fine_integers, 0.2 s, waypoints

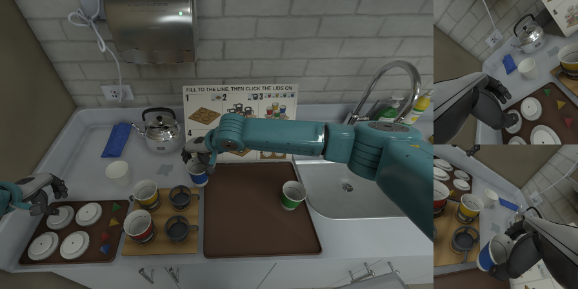R 501 -44 148, 0 0 -100, 77 64 0, 63, tips 15 8 124, 24 87 126, 6 85 126. L 447 338 163, 0 0 -100, -100 0 0, 32, tips 15 -23 124, 23 -70 125, 6 -70 125. Base. Head -12 47. Camera 97 -16 677, 67 -14 -73, -21 -98 0
50078,-4427,14845,13269,28472,-48,6344,1512,771,12421,2371,8692,12574,616,8538,12575,44742,33834,16349,22190,-22228,-10,3215,1525,-2315,12415,2350,-7042,12517,640,-7017,12485,0,0,0,-2097,8202

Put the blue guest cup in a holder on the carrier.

46540,2456,15772,13235,28428,-42,6233,1515,886,12417,2388,8567,12574,616,8422,12567,44734,33799,16357,22335,-22090,3,3195,1523,-2393,12426,2347,-7050,12515,636,-7026,12481,-21,15,0,-2076,8043
